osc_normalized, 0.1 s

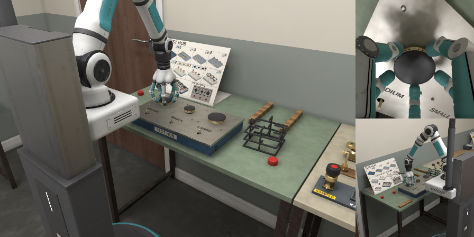R 489 73 85, 0 -1 -100, -32 -95 1, 62, tips 0 -38 147, 36 -11 147, 23 32 147, -24 32 147, -37 -12 146. Base. Camera -418 -760 632, 68 57 -47, 63 -77 -3

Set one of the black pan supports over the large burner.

[0.000, 0.000, 0.000, 0.000, 0.000, 0.000, 0.08, 0.000, 0.000, 0.000, 0.000, 0.000, 0.000, 0.000, 0.000, 0.000, 0.000, 0.000, 0.000, 0.000, 0.000, 0.000, 0.000, 0.000, 0.000]
